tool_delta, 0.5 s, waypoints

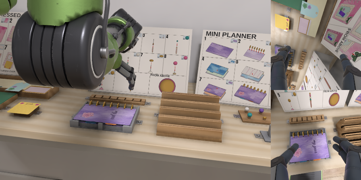R -58 292 836, 18 83 53, 97 -7 -21, 93, tips 0 -56 147, 12 54 148, -12 54 148. L -318 187 1127, 8 100 -3, -5 3 100, 126, tips 0 75 145, 12 -74 147, -12 -74 147. Base. Camera 434, 1 35 94, 100 -3 0

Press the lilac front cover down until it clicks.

R515523463510502500533t500480499i500520499m500520499 L500501501
